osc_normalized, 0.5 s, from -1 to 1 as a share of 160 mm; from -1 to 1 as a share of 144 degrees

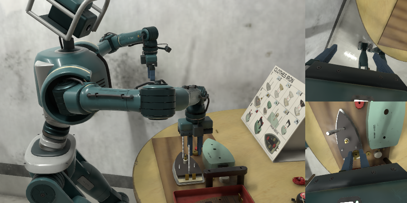R 441 -174 878, -1 0 -100, 100 5 -1, 20. L 341 297 1009, 0 1 -100, 0 -100 -1, 110. Base. Camera 203 -1235 1467, 9 93 -35, 99 -10 -4

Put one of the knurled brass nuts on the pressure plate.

[-0.002, 0.000, -0.148, 0.001, -0.001, 0.036, 1.00, 0.000, 0.000, 0.000, 0.000, 0.000, 0.000, -1.00, 0.000, 0.000, 0.000]
